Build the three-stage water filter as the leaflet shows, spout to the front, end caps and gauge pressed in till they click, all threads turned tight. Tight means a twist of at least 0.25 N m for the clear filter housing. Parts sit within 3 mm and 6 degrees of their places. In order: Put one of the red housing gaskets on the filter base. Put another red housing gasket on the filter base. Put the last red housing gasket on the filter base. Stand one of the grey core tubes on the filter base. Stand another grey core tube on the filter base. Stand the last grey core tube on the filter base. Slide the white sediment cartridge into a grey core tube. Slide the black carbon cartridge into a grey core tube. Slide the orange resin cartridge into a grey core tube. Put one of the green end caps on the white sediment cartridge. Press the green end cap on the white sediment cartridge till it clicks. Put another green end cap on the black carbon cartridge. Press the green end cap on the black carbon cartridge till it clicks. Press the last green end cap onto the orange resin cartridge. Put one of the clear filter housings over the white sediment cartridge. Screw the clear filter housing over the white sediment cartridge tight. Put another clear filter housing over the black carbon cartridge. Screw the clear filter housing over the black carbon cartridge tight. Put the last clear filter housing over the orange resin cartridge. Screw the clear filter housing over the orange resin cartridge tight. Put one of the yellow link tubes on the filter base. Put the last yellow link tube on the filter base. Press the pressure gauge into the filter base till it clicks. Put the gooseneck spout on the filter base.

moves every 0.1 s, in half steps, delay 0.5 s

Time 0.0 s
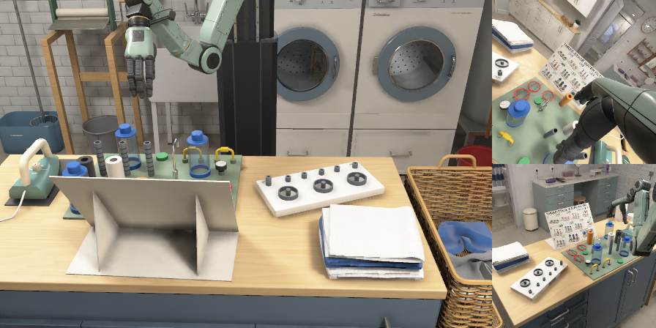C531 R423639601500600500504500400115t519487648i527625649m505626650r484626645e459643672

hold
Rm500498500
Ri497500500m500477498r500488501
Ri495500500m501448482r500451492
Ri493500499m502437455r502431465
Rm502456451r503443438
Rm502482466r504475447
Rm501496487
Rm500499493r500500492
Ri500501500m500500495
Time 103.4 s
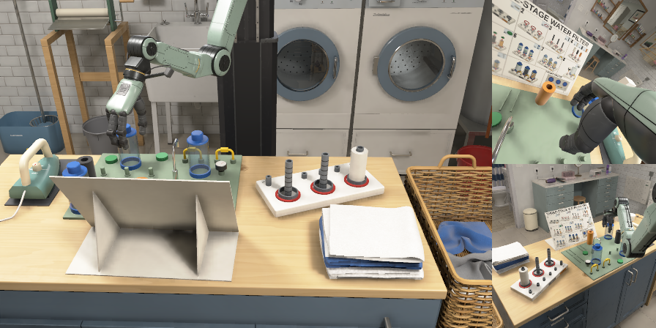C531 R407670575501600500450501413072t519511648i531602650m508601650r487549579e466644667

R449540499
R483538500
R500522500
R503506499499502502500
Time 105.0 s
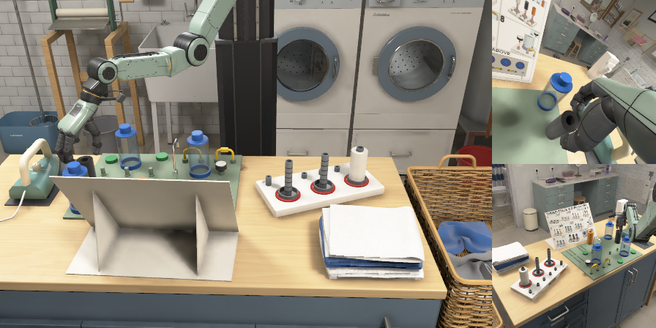C531 R372686575500600500432500427064t519515648i531598650m508598650r487549579e450632661

R500500500t500503500i500495500m500495500
Rt500504500i500495500m500495500
Rt500504500i500495500m500495500
Rt500499500i500494500m500501500
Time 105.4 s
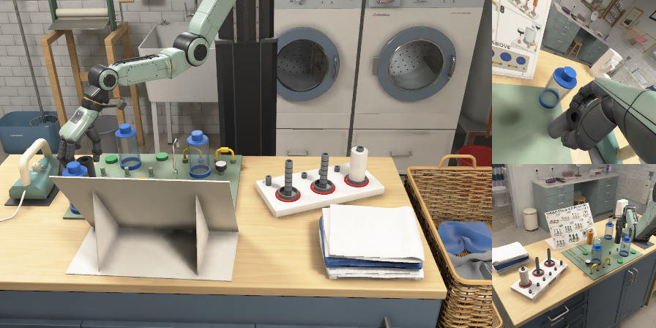C531 R371691575500600500432500427053t519520648i531592650m508592650r487549579e450632661

Rt500503499i500498499m500499499
Rt501511499i499496499m500496499r500500498
Rt502519497i499494498m500492498r500500496
Rt502518497i499492498
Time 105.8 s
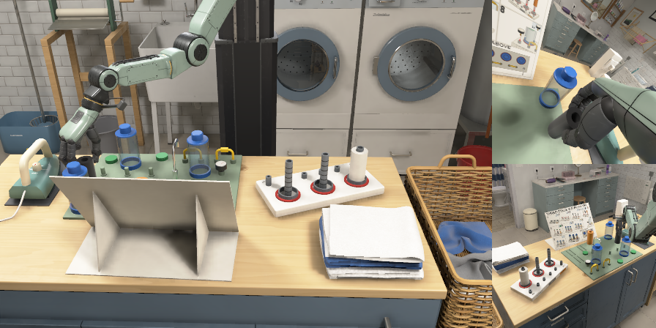C531 R372691575500600500432500427043t519523649i531586650m508586650r487549579e450632661

Rt501518497i499490498m499491498r500500497
R502496501t501518496r500500497
R507478498498498499500r500500497
R517456493497496501500m500491497r500501497
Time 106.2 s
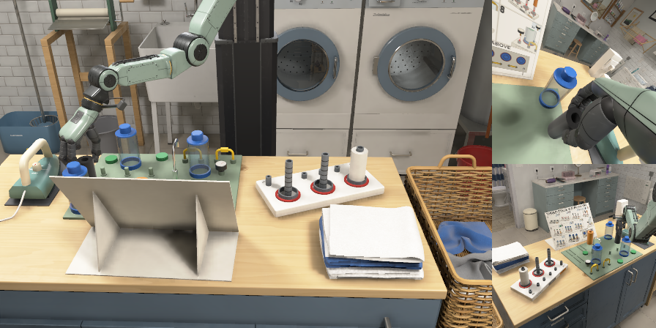C531 R372691575500600500432500427041t519524648i531584650m508585649r487549579e450632661

R545448486497492501500r500501497
R573450479497486501500
R590458472496484501500r500501497
R597464471496482499500
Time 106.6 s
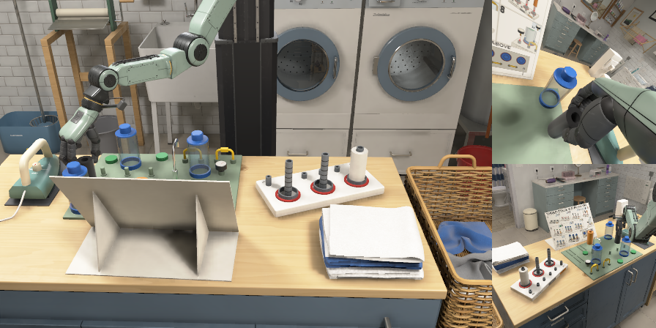C531 R372691575500600500432500427039t520526649i531584650m508584650r487549574e450632661

R599472471496482499500
R600472474496482499500r500501499
R603474479496482499500
R604476481496482499500
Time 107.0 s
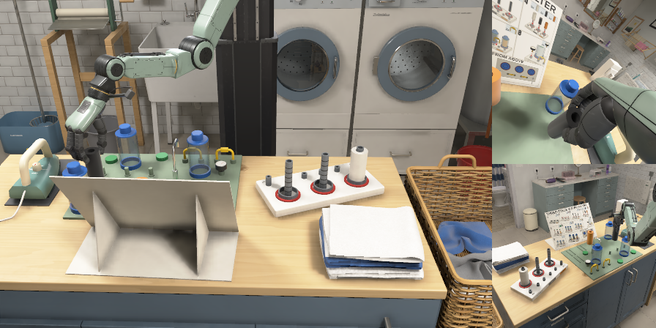C531 R381681572499600498437498422039t520526649i531584650m508584650r487550570e455636663

R605478484498482499500
R605478486498482499500
R604478488497482497500
R603480490497482497500
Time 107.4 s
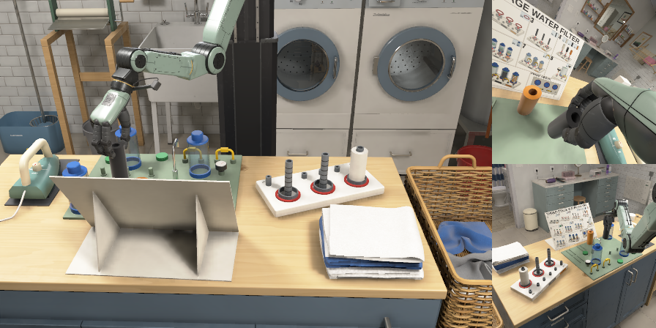C531 R402674566499600494448495415039t520526649i531584650m508583650r487551568e464642664

R604480492498482499500
R606480495498482499500
R605480497499482497500
R606482499499482497500
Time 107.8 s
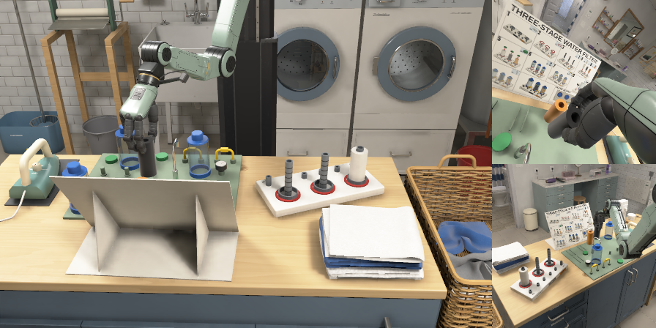C531 R425669562499600492459492409039t520526649i531584650m508584650r487551568e473646666

R606480501496484499500
R604480505496484499500
R604478507498482499500
R604480507498482499500
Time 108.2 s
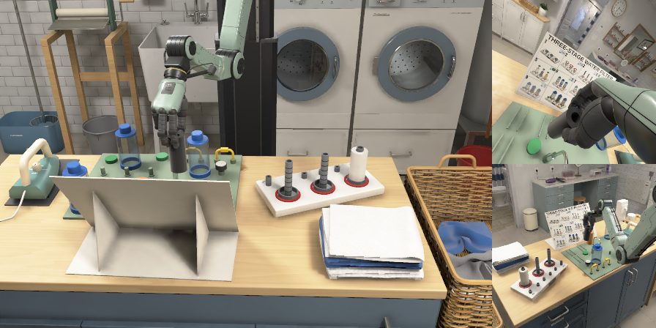C531 R451664561501599489474490404039t520526649i531584650m508583650r487551568e483649668

R605482509498482499500
R604480511496482499500
R604480511496482499500
R604482511497482501500
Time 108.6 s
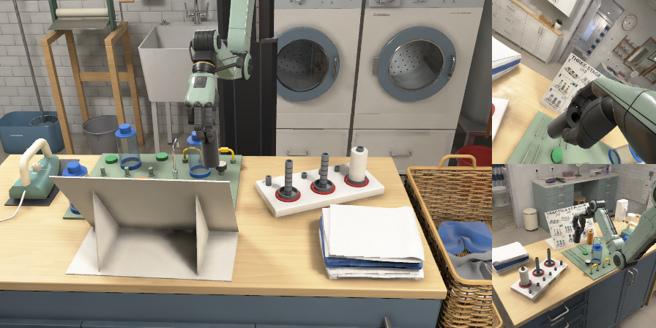C531 R471660561502599487484488402039t520526649i531584650m508583650r487551568e489651670

R604484511497482501500
R604484511498482499500
R605486509498484499500
R605486509496484501500t500518496
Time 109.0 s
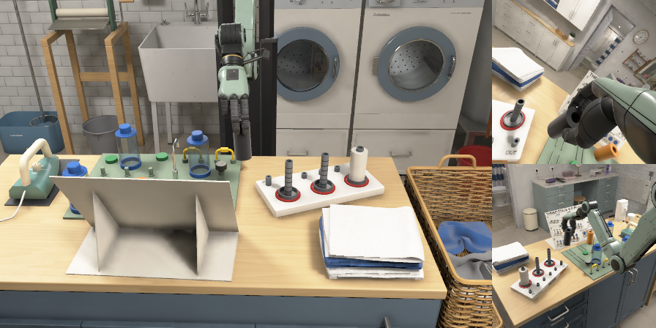C531 R495656563503599486498486401039t520526649i531584650m508583650r487551568e495652672

R605488509496482501500
R603492509496482501500
R591504507497484501500
R573516504498488499500
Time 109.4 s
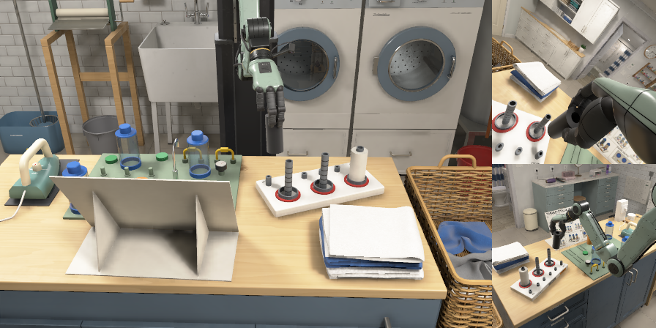C531 R518652565504599484511484402039t520526649i531584650m508583650r487551568e502652672

R540522501498492499500
R512526502
R499516502
hold
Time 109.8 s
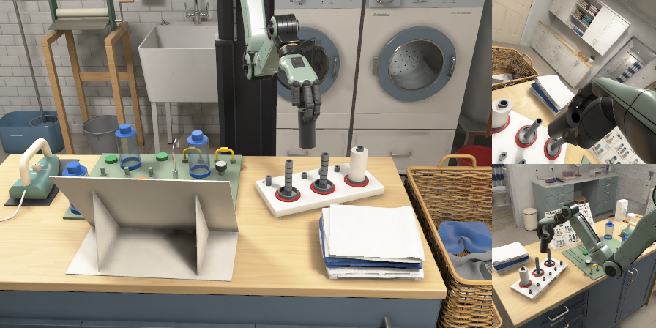C531 R541650567505598482524481405039t519526648i531584650m508584650r487551568e509651671

hold
R500500500
hold
hold
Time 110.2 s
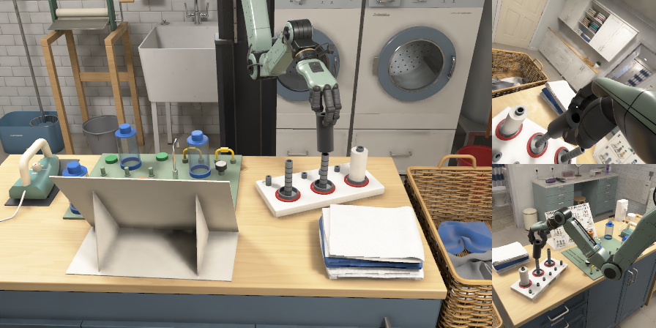C531 R551655567505598481530481407039t519526648i531584650m508584650r487551568e511651673

hold
hold
hold
R499504502
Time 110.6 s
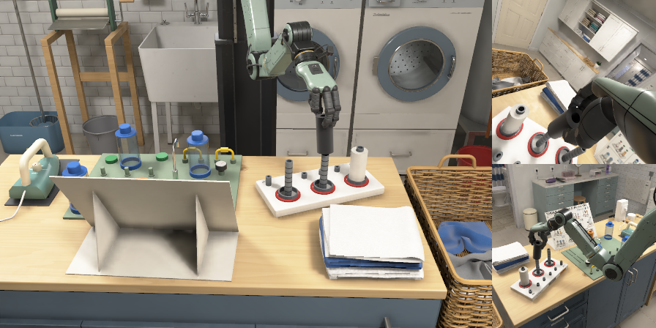C531 R551655567506598481530480407039t519526648i531584650m508584650r487551568e511652674

R497506501498500499500
R497506501
R499506502
R501506498
R502502494
R503500492504500501500
R503502491509500503500
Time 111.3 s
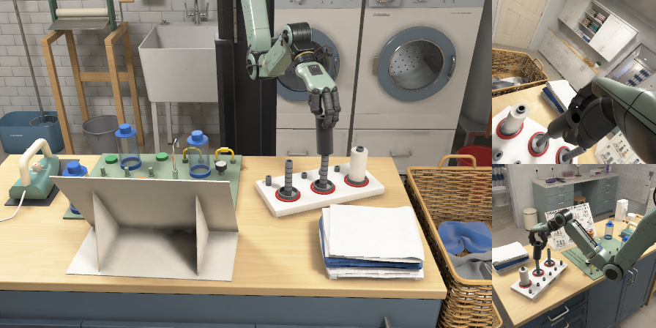C531 R551656568506598481530480407039t519526648i531584650m508584650r487551568e511652674

R506504483517500506500
R508502477523500508500
R505500485515500505500
R502498494
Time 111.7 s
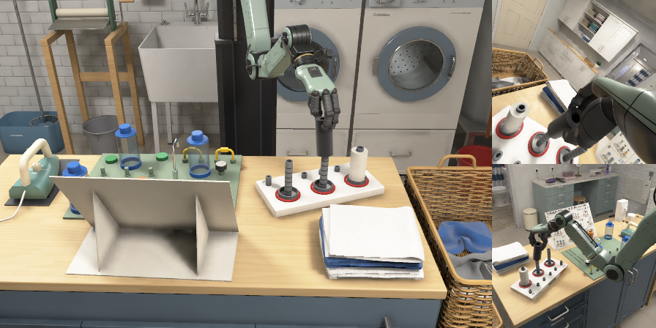C531 R551657567506598480530480407039t519526648i531584650m508584650r487551568e511652675

hold
hold
hold
hold
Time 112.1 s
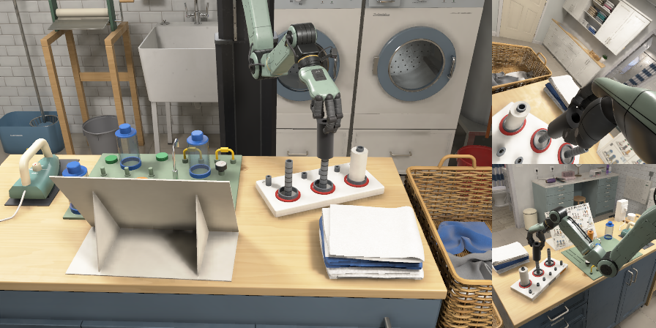C531 R552658564502600492530492405039t519526648i531584650m508584650r487551568e514648666

hold
hold
hold
hold
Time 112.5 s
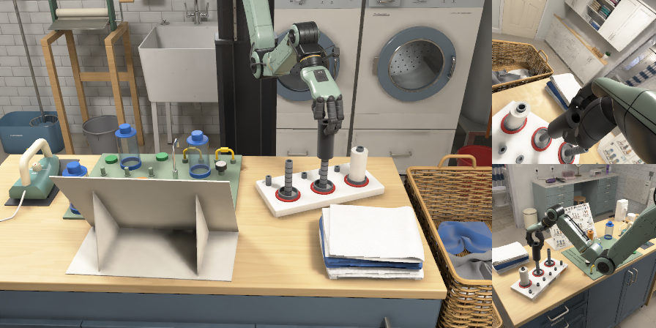C531 R552658564501600494530494405039t519526648i531584650m508584650r487551568e514647664

hold
R499498502
hold
hold
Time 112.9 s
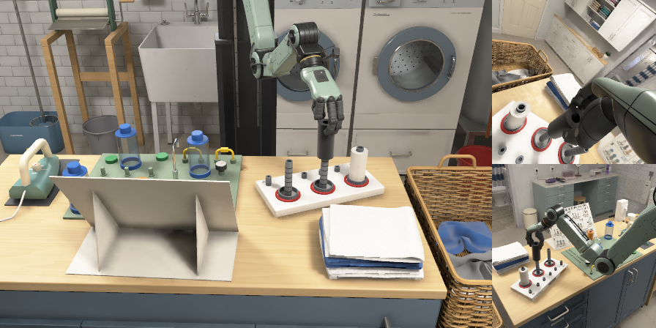C531 R552658563501600494530494405039t519526648i531584650m508584650r487551568e514647664

hold
R501508496506500502500
R503518491509500503500
R503530492
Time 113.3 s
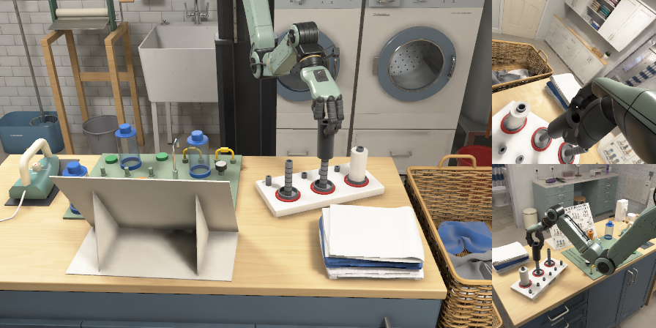C531 R552658564501600494530494405039t519526648i531584650m508584650r487551568e514647664

R501542496504500501500
R498552499
R497556501
R499562502
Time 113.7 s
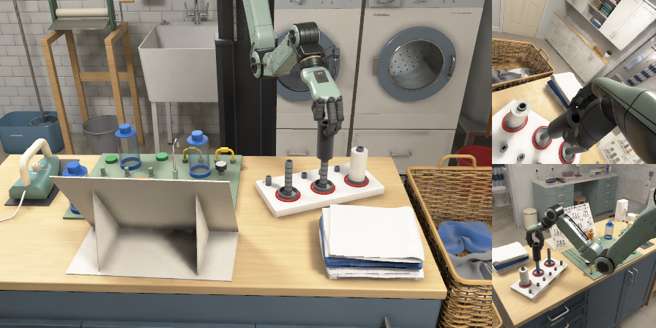C531 R552659563500600497530497405039t519526648i531584650m508584650r487551568e515647663

R500562500
R500556500
R500544500
R499532502
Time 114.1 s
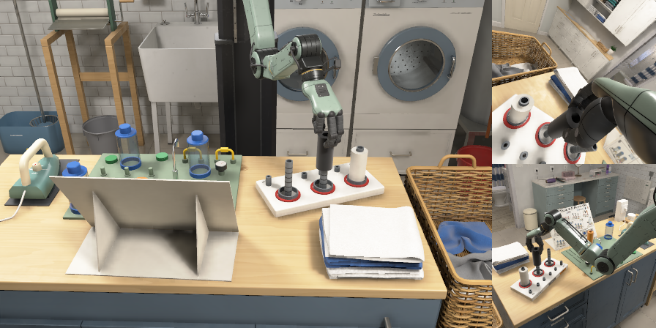C531 R552671563499600500530500405039t519526648i531584650m508584650r487551568e514648665

R499522502t502518497i498490498m500490497
R500510500
hold
hold
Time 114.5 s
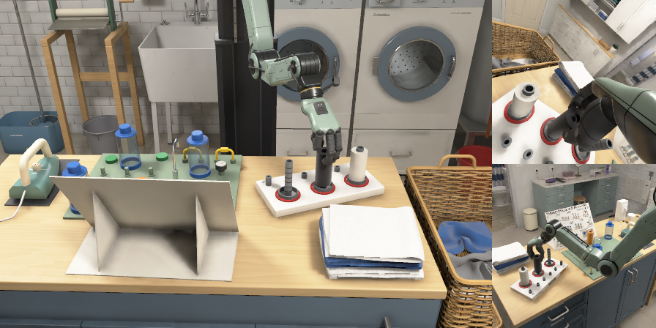C531 R552682563499600500530500405039t519526648i531584650m508584650r487551568e513649668

R500500500500502500500t500509498i499495499m500495498
R500498500t499500500i501500500m500500501
R500498500498504499500t500499500i500501500m500501500
hold
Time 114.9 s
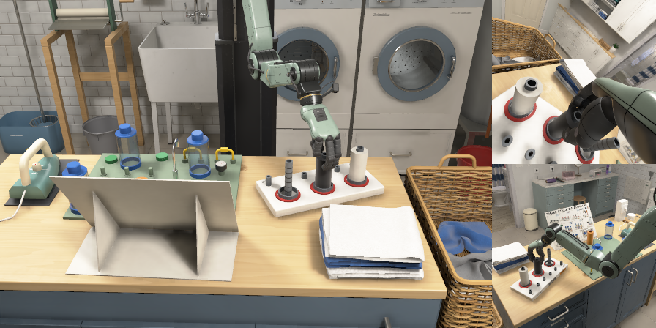C531 R552686563499600500530500405039t520525649i531583650m508583650r487551568e512650669

R499500502500504500500t501500500i499501500m500501499
Rt500499500i500501500m500501500
R500500500500502500500t500495500i500505500m500505500r500500501
Rt500493500i500510500m500509500r500498506
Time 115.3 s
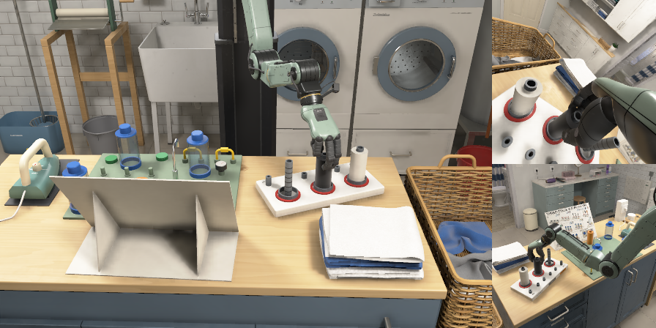C531 R552686563499600500529500404041t519523649i531584650m508584650r487551568e513650669

Rt500492500i500510500m500510500r500499506
Rt500496500r500499507
Rt500499500r500499506
R500492500r500499505
